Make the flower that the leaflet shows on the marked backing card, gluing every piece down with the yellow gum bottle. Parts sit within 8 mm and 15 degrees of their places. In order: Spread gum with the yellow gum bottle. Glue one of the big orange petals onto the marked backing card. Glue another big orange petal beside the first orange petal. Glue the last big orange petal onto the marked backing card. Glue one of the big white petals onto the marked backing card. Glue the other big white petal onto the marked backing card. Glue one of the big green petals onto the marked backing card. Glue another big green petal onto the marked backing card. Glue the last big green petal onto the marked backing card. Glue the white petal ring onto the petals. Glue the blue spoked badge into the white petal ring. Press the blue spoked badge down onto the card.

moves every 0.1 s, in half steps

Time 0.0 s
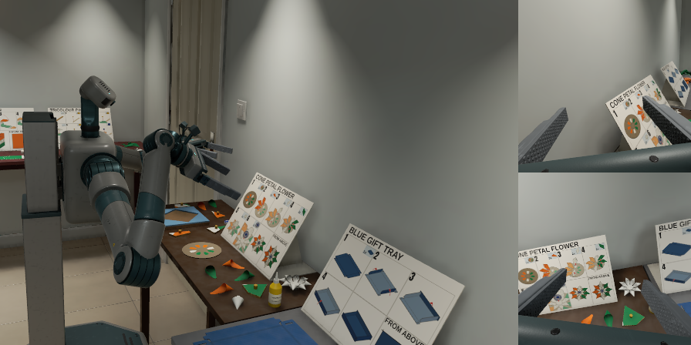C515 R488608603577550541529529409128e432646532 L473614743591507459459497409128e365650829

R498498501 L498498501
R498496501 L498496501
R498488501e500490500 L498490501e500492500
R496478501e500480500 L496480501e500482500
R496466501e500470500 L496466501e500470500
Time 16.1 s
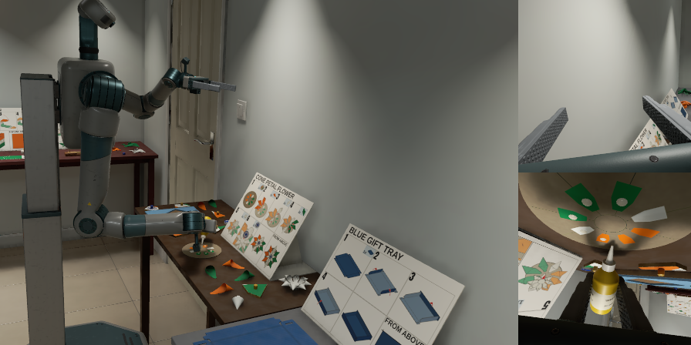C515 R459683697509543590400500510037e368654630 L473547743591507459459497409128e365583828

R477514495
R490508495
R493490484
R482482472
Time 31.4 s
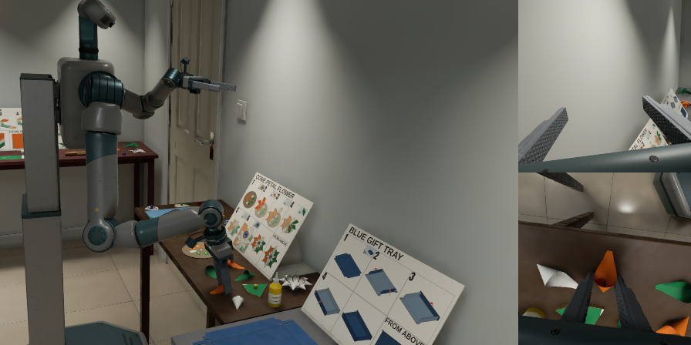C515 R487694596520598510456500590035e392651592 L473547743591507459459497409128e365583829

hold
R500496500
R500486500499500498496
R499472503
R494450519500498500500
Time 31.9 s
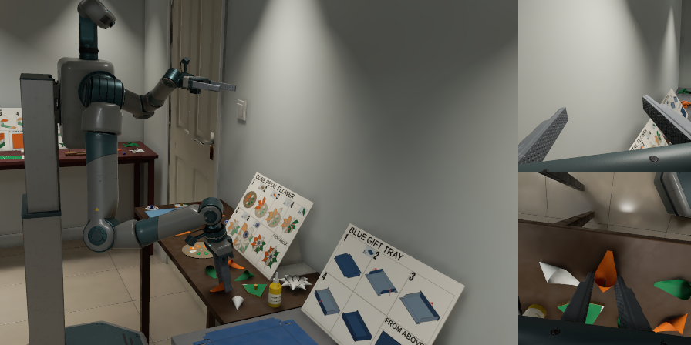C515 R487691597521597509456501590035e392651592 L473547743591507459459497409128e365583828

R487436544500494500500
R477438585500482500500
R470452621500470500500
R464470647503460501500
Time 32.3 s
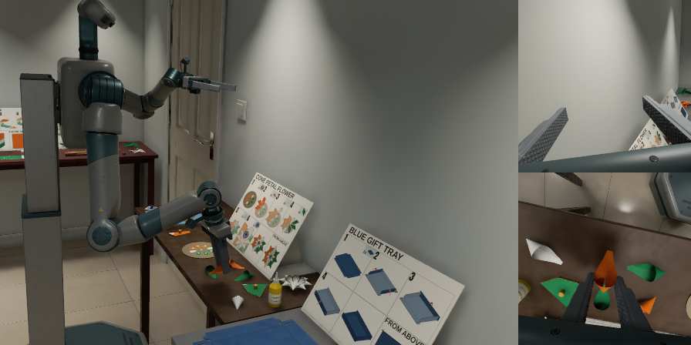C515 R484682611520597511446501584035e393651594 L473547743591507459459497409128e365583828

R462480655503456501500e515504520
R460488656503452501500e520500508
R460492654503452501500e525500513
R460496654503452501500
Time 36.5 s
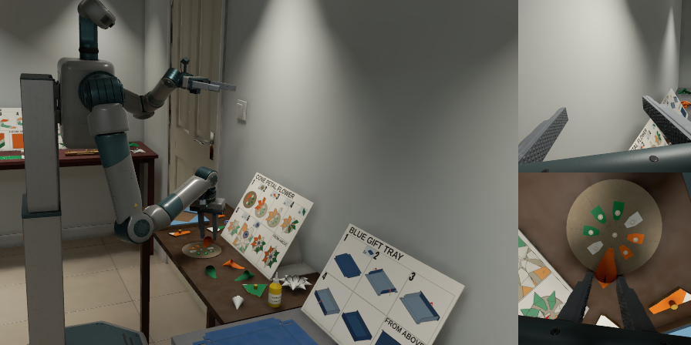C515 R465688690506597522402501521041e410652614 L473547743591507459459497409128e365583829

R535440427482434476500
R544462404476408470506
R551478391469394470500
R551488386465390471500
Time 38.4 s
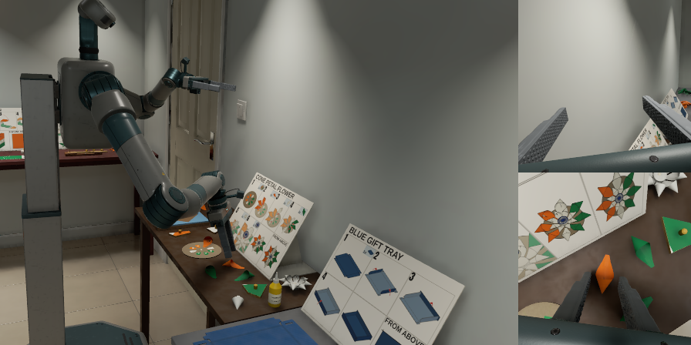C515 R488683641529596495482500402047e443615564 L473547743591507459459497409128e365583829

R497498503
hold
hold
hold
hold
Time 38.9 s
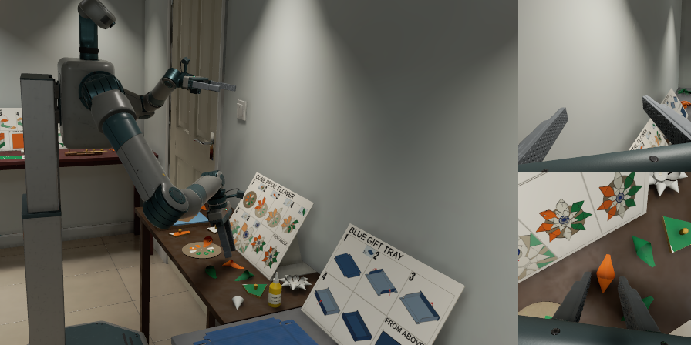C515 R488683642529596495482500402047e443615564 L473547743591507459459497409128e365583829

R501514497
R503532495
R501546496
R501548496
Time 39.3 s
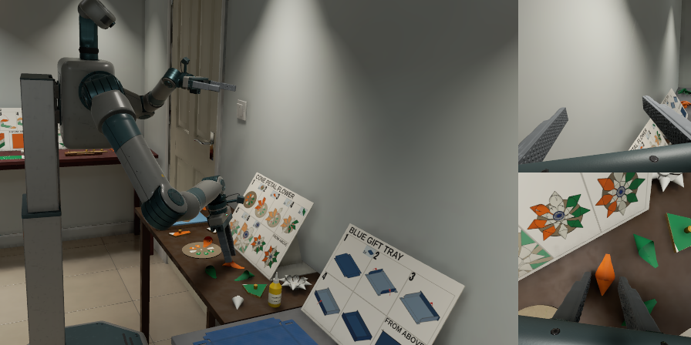C515 R489689641528596495482500402047e442616564 L473547743591507459459497409128e365583829

R499538498499500498500
R499528498
hold
hold
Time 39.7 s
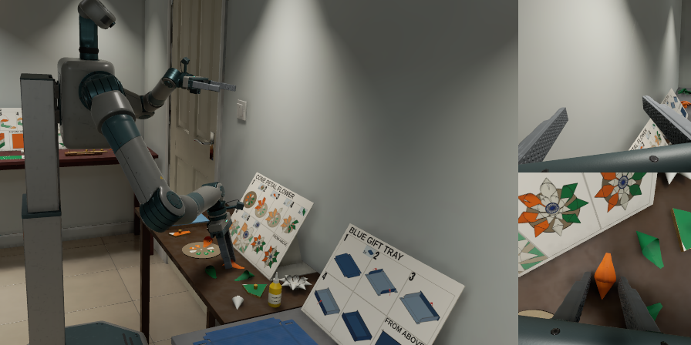C515 R489693641529596495482500402047e441618565 L473547743591507459459497409128e365583829

hold
R498498501500500500485
hold
hold
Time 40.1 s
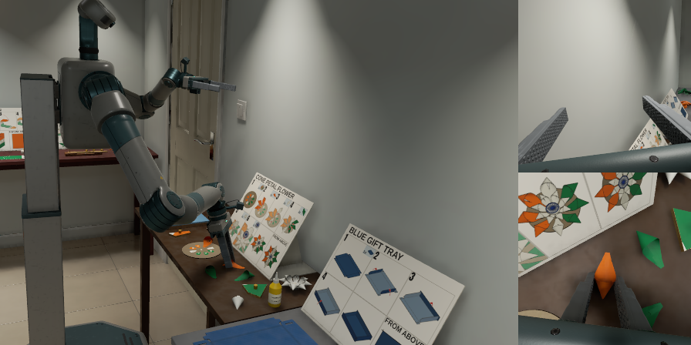C515 R489693641529596495482500402035e441619565 L473547743591507459459497409128e365583829

hold
R497498499500500500496
R497488499
R496476501
R491452505
R478436516
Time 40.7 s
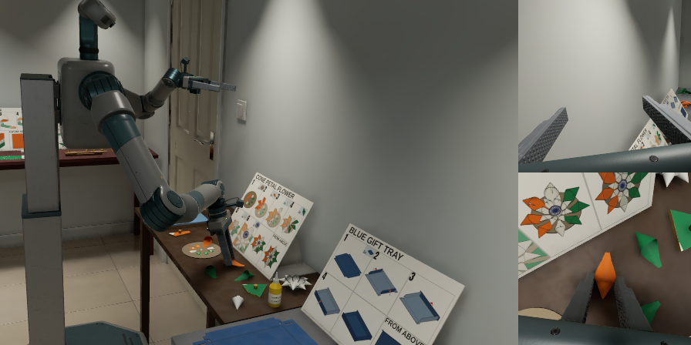C515 R488690641529596495482500402035e441618565 L473547743591507459459497409128e365583829

R449434536500502500500
R420446558500504500500
R396464576e510540562
R389478585500504500500e527530575
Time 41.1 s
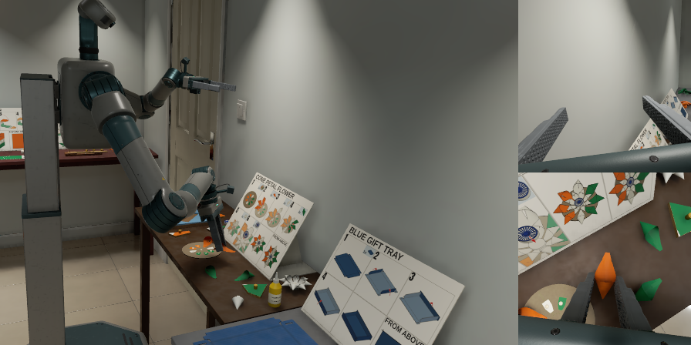C515 R477681649529596495480500402035e442621570 L473547743591507459459497409128e365583829

R385490586498504501500e542518585
R385498586e547514594
R384504584501504502500e547514605
R386508582501504502500e545514612
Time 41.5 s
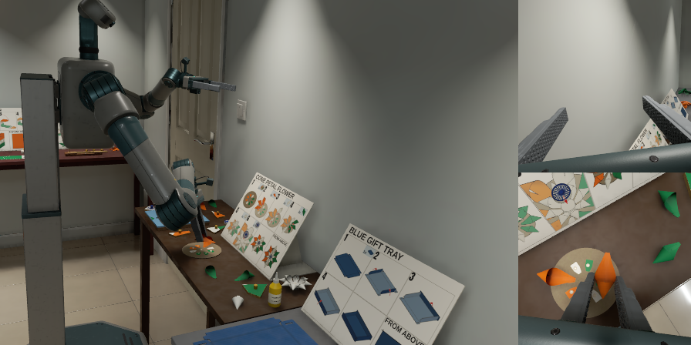C515 R458680664529595493478500402035e449624585 L473547743591507459459497409128e365583828

R398514573e539510607
R414520560e532506597
R443524539e524500568
R465524522501502502500e516498541
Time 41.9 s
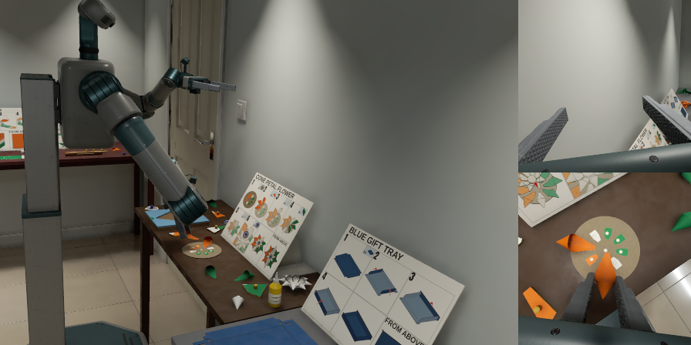C515 R443683675529595493477500403035e454626602 L473547743591507459459497409128e365583828

R484516509
hold
hold
hold
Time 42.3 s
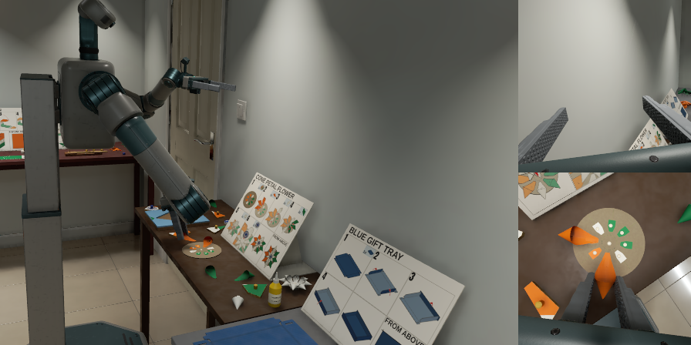C515 R441685677528596493476500403035e455626604 L473547743591507459459497409128e365583829

hold
hold
R499500496
hold
hold
R499498498
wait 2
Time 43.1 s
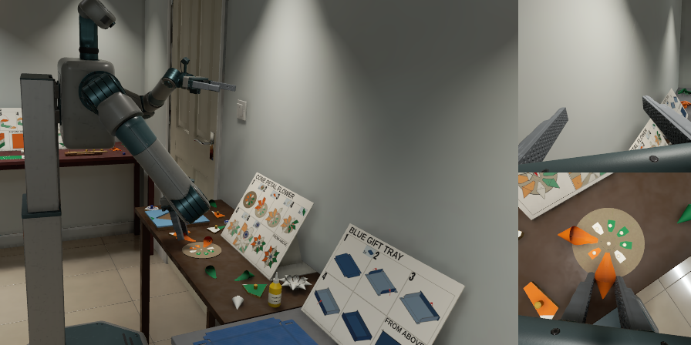C515 R441685676528596493476500403035e455626603 L473547743591507459459497409128e365583829

R499512498500502500500e510492505
R499524498500506500500e518484511
R499534498e523480513
R500534500500504500500e526478515
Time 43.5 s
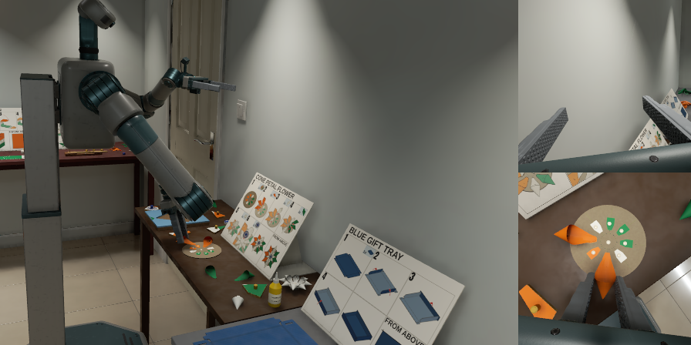C515 R441689676529596492474500403035e457624605 L473547743591507459459497409128e365583829

R499530498e523480513
R499520498e520482510
Re513488506
hold
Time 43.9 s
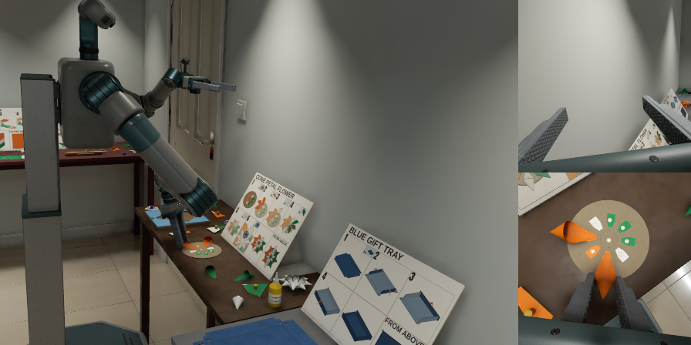C515 R441693676528596492473500404035e461621606 L473547743591507459459497409128e365583829

R499500498
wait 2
R499500498500500500510
R499500498500500500506
hold
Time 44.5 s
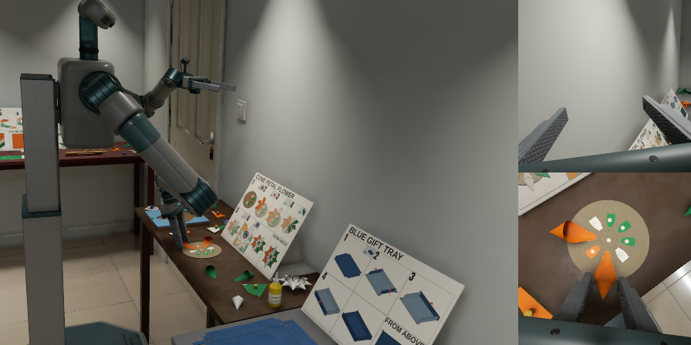C515 R442693676528596492473500404041e461621607 L473547743591507459459497409128e365583829

hold
R497492499 L496504499500500500460
R497482499e513486506 L494516506500500500460
R502464493e530468507 L487544519494498508460
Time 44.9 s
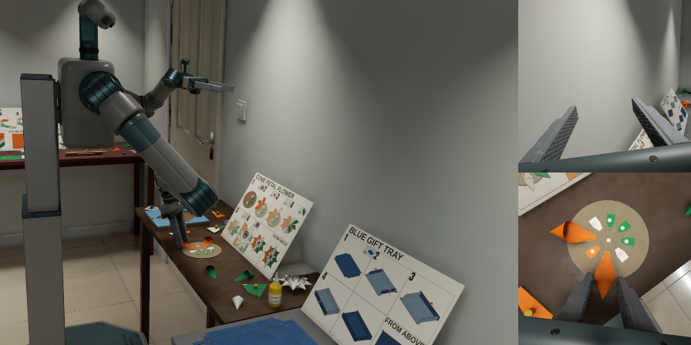C515 R441692676528596492473500404041e461621607 L472548743591507459459497409088e364583829

R509446482500502500500e537456498 L478580535487496519460
R524438457503510501500e535448459 L471608547475494533466
R542446421505522503500e522442407 L467622553464488550500
R558460388508534506506e507434361 L467626553453482564500
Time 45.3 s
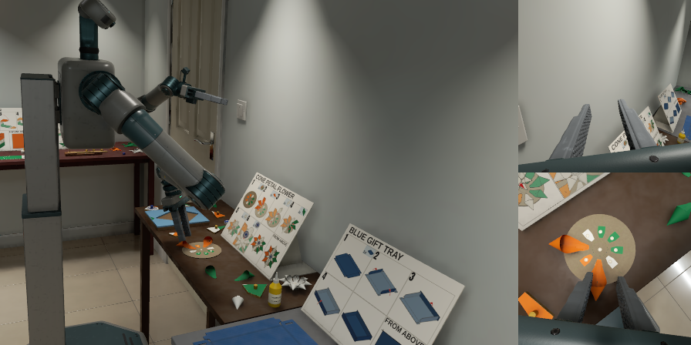C515 R445683671528596492469501405041e467613601 L469564751590517461464480409047e352587831

R568474373509544508500e492428341 L468626550450476571500
R570484368511550507500e479422339 L469628552450470573500
R571488370511554507500e469418346 L467628555450464573500
R571492370510556505500e462414357 L466628557451458571500
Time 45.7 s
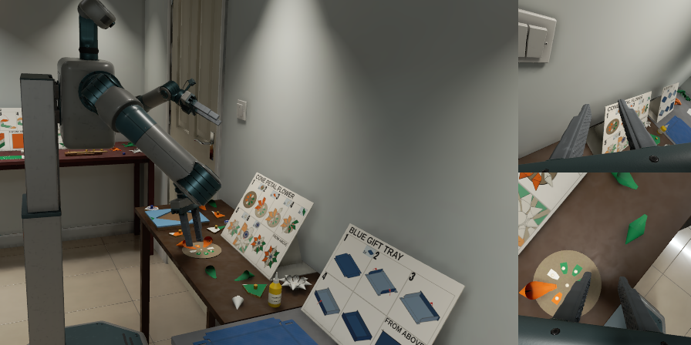C515 R457680649521597491444504417047e464600574 L463586760584542466495444418047e344586832

R571494370508556506500e458414371 L466628557455454569500
R571496370506556506500e455416387 L466626557459448568500
R571496370506554506500e453418400 L467626555460444566500
R571498370506556506500e453422414 L467628555464440564500
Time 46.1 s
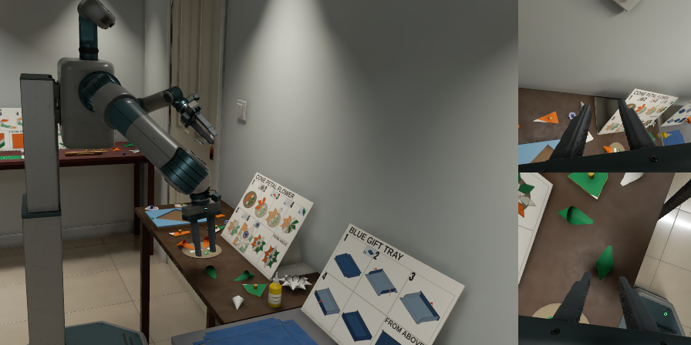C515 R469679627514598490420505440047e456585553 L458608770571566474541431440047e342589831

R571498370506556504500e457424426 L468628557467436561500
R571500370504556505500 L468628557471432560500
R571500370502556506500 L467628555475428559500
R571502370502554506500 L467628555481426557500
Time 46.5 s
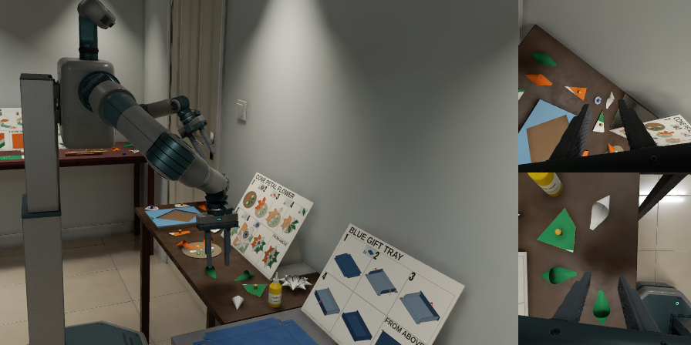C515 R481679605506599489405503470047e449573542 L453630779552584483581445477047e345594828

R569504370501552504500 L467626555486424553500
R564508380501544502500 L469628554489420550500
R556512393499532503500 L469628552495418548500
R543514419498518501500 L470630550500420544500
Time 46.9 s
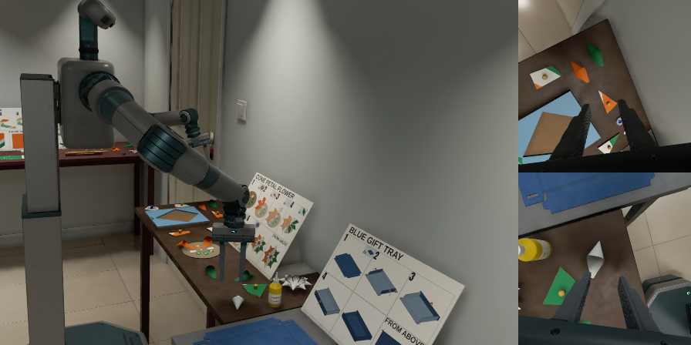C515 R493681584500599488400500497047e445568537 L448652788529595494594473522047e350601824

R530514444 L471632547504426539500
R515512470499502498500 L474628542506440530500
L478616535505458522500
L483592526504476511500
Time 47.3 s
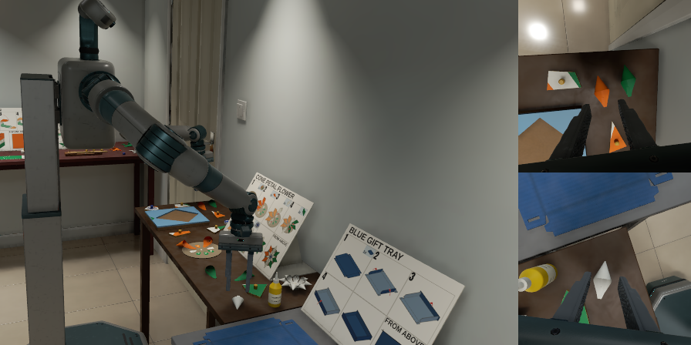C515 R497683576500599488400500500047e445568537 L444674796510599503582490556047e356610817

L490564516504488505500
L494538508
hold
hold
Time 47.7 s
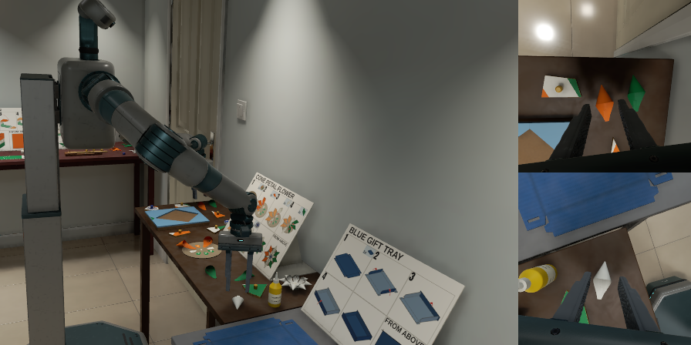C515 R497683576500599488400500500047e445568537 L443683798507600505580491560047e356613815

hold
R498498501
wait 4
R497496503 L496498501
hold
hold
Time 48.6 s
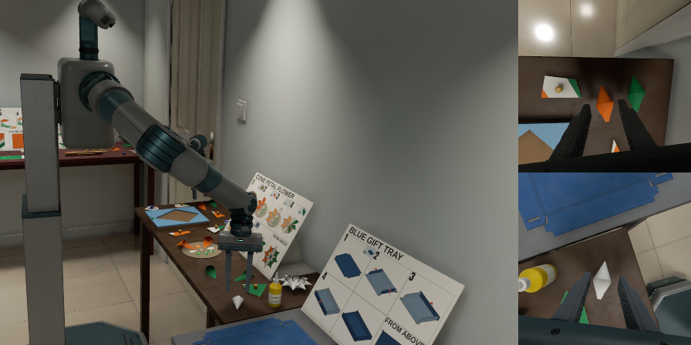C515 R497683576500599488400500500047e445568537 L443683798507600505580491560047e355613815

hold
hold
L497516503
L496534508
L496550508
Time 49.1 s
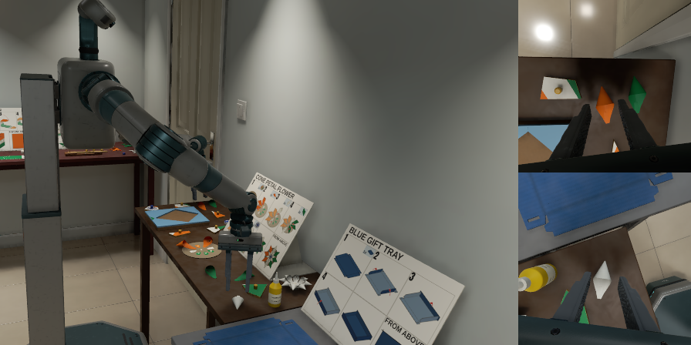C515 R497683577500599488400500500047e445568537 L443685798507600505580491560047e355613815

L497550505499498498500
L499540503
L498528501
hold
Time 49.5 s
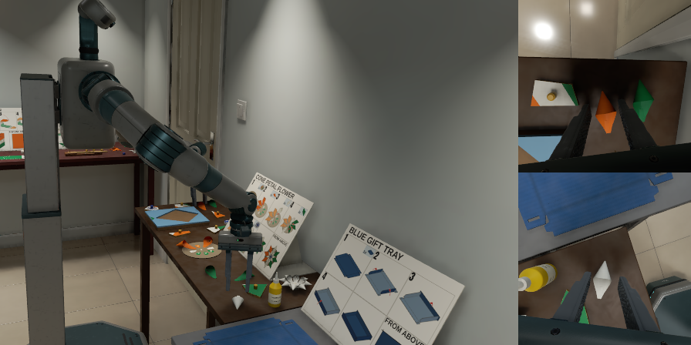C515 R497683577500599488400500500047e445568537 L443693799507600505579491561047e355616813

L496506501500500500485
hold
hold
hold
L498496501
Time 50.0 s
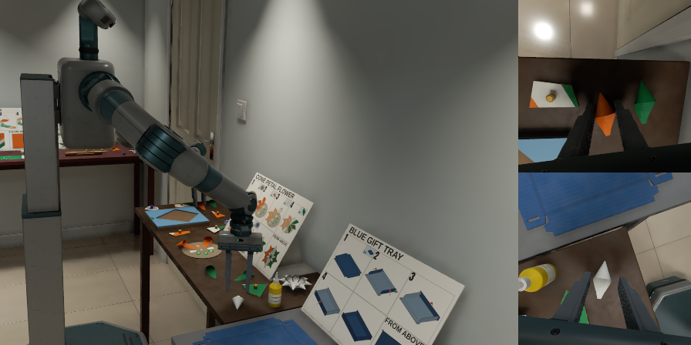C515 R497683577500599488400500500047e445568537 L442694799507600505579491560034e355616812

L498488501
L499474498
L499452484
L501438458
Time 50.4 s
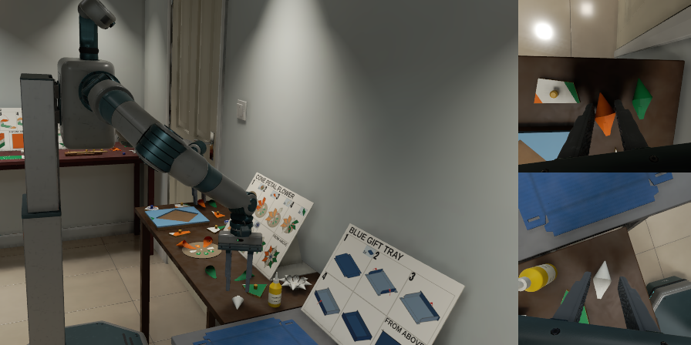C515 R497683577500599488400500500047e445568537 L443689797507600505579491560034e355615813

L502440417500502500500
R498498501 L506452378500504500500
L508468352
L509478341500504500500
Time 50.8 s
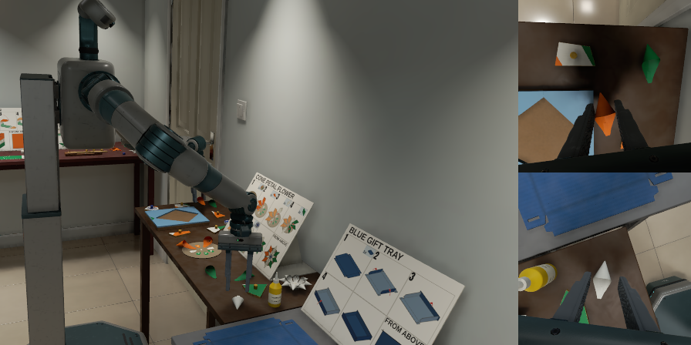C515 R497683577500599488400500500047e445568537 L444681777508600505580491559034e360617810

L507486340500504500500
L507490342500506500500
L507494340498506501500
L507498342
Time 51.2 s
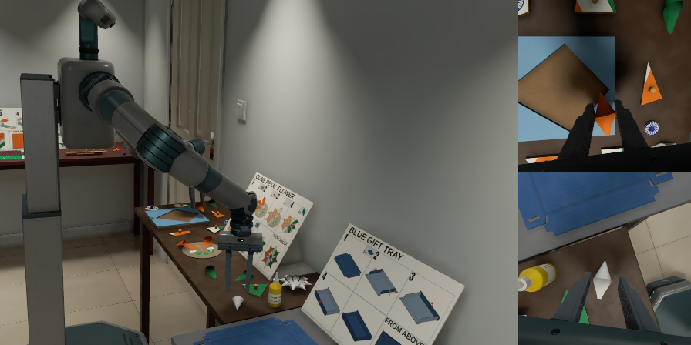C515 R497683577500599488400500500047e445568537 L446680750508600505582491557034e371625798

L507498340498504501500
L507500340500504500500
L509500339500506500500e578516403
L509502341500506500500e580506402
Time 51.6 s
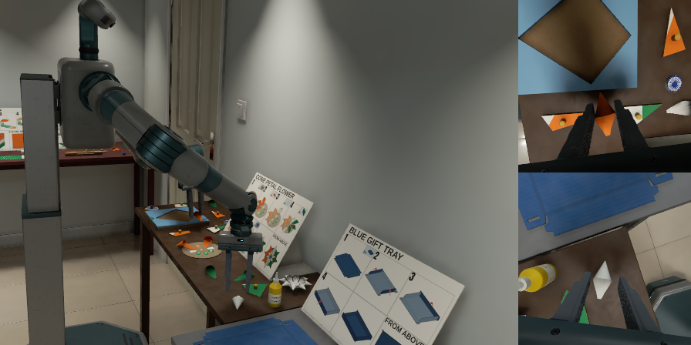C515 R497683577500599488400500500047e445568537 L447680722508600505583491555034e382631781

L508504344e574504398
L507508346498504501500
L505512362
L504516383
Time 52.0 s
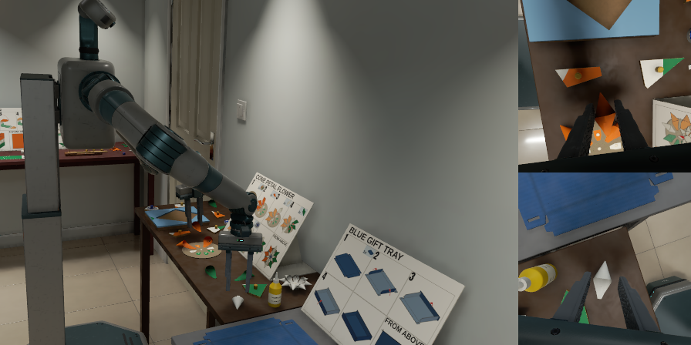C515 R497683577500599488400500500047e445568537 L449682697507600505584491553034e394632763

L501520420499502498500
L501518451
L499514477
hold
